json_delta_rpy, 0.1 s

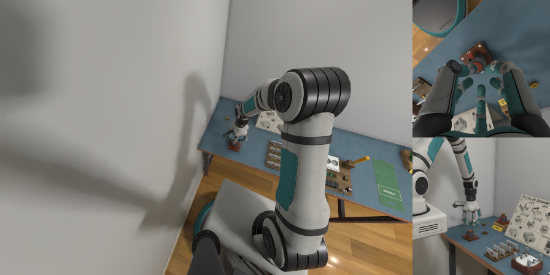R 488 245 942, 1 -2 -100, 100 9 1, 36, tips 0 -26 147, 25 -8 147, 16 21 147, -15 21 147, -24 -8 147. Base. Camera 2 217 1738, 44 21 -87, 43 -90 0

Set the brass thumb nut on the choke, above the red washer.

{"arm": {"position": {"x": 13.2, "y": 8.2, "z": 1.3}, "rotation": {"roll": 0.0, "pitch": 0.1, "yaw": 4.0}}}
